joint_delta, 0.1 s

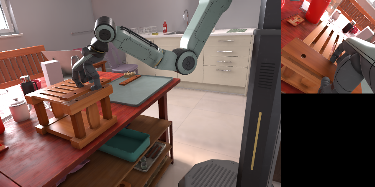R joints -64 27 97 -29 -99 42, 427 512 210, 0 -1 -100, 98 19 0, 28, tips 22 24 129, 22 88 131, 8 54 76, -13 51 67. Torso joints 651. Base. Camera -258 901 469, 66 -66 -36, -73 -68 -9

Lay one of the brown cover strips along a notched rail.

R498496499493507502485t500505499i501494498m500500500r500500500 B500500500
